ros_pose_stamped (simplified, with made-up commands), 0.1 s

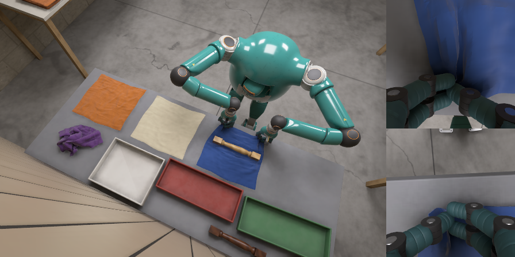R 345 -83 14, 0 0 -100, 0 100 0, 0, tips 0 -5 142, 12 4 144, -12 4 144. L 347 151 14, -1 -1 -100, -1 -100 1, 0, tips 0 5 142, 12 -4 143, -12 -5 144. Base. Camera 922 -72 1116, -39 -15 -91, -40 92 2
right_pose: {position: {x: 0.3454, y: -0.0829, z: 0.0144}, orientation: {x: 0.002, y: 1.000, z: -0.002, w: 0.002}}
right_gripper: {position: 0.0000}
right_thumb: {thumb_x: 0.0000, thumb_y: -0.0048, thumb_z: 0.1425}
right_index: {index_x: 0.0115, index_y: 0.0042, index_z: 0.1438}
right_middle: {middle_x: -0.0115, middle_y: 0.0041, middle_z: 0.1440}
left_pose: {position: {x: 0.3469, y: 0.1507, z: 0.0143}, orientation: {x: 1.000, y: -0.007, z: -0.007, w: 0.003}}
left_gripper: {position: 0.0000}
left_thumb: {thumb_x: 0.0000, thumb_y: 0.0046, thumb_z: 0.1421}
left_index: {index_x: 0.0115, index_y: -0.0035, index_z: 0.1434}
left_middle: {middle_x: -0.0115, middle_y: -0.0054, middle_z: 0.1439}
base: {forward: 0.0000, left: 0.0000, turn_left: 0.000}

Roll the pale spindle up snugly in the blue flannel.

right_pose: {position: {x: 0.3454, y: -0.0828, z: 0.0174}, orientation: {x: 0.002, y: 1.000, z: -0.001, w: 0.001}}
right_thumb: {thumb_x: 0.0000, thumb_y: 0.0089, thumb_z: 0.1352}
right_index: {index_x: 0.0115, index_y: -0.0055, index_z: 0.1396}
right_middle: {middle_x: -0.0115, middle_y: -0.0052, middle_z: 0.1396}
left_pose: {position: {x: 0.3469, y: 0.1507, z: 0.0173}, orientation: {x: 1.000, y: -0.007, z: -0.008, w: 0.003}}
left_thumb: {thumb_x: 0.0000, thumb_y: -0.0074, thumb_z: 0.1352}
left_index: {index_x: 0.0115, index_y: 0.0054, index_z: 0.1393}
left_middle: {middle_x: -0.0115, middle_y: 0.0051, middle_z: 0.1391}
base: {forward: 0.0000, left: 0.0001, turn_left: 0.000}
